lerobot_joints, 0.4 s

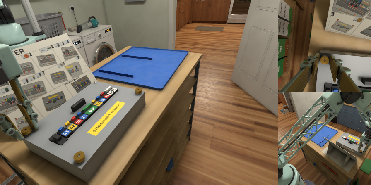R joints 26 48 91 0 41 -28, 798 -374 981, -1 1 -100, -2 100 1, 35. Torso joints 220. Base. Camera 1305 -487 1312, -46 69 -55, 86 51 -9
{"j1.pos": 26.1, "j2.pos": 48.4, "j3.pos": 90.8, "j4.pos": 0.5, "j5.pos": 41.3, "j6.pos": -27.7, "grip.pos": 20, "t1.pos": 220.3, "forward.pos": 0.0, "left.pos": 0.0, "turn_left.pos": 0.0}

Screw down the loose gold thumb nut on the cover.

{"j1.pos": 26.1, "j2.pos": 48.5, "j3.pos": 90.6, "j4.pos": 0.4, "j5.pos": 41.4, "j6.pos": -65.9, "grip.pos": 20, "t1.pos": 220.3, "forward.pos": 0.0, "left.pos": 0.0, "turn_left.pos": 0.0}
